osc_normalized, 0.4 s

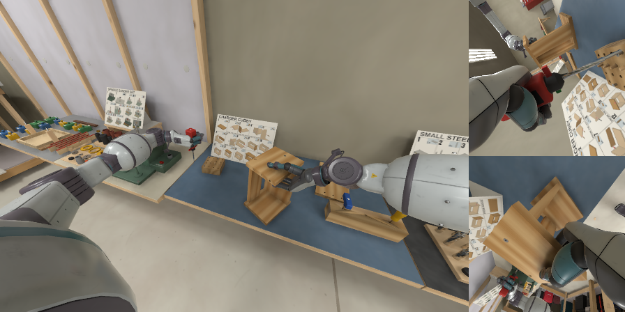R 668 178 1037, 2 100 1, 2 1 -100, 11, tips 21 39 153, 29 70 155, 6 71 154. L 766 632 1006, 96 -27 -7, 26 96 -8, 0, tips 13 -57 141, 27 -38 131, 8 -44 97. Base. Head 33 36. Camera 194 47 1450, 68 44 -59, 54 -84 0

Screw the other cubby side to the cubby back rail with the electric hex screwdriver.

[0.000, 0.000, 0.000, 0.000, 0.000, 0.000, 0.99, 0.000, 0.000, 0.000, 0.000, 0.000, 0.000, 0.000, 0.000, 0.000, 0.163, -0.226, -0.064, -0.055, -0.051, 0.009, 1.00, 0.000, 0.000, 0.000, 0.000, 0.000, 0.000, 0.000, 0.000, 0.000, 0.000, 0.000, 0.000, 0.000, 0.000]
